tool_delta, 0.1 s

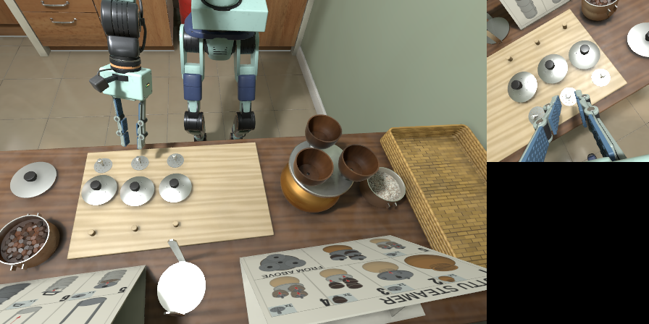R -240 577 414, -7 90 -42, -99 0 15, 30. Camera 684, 8 85 53, 100 -9 0

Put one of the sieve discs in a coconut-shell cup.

R500499505500500500500
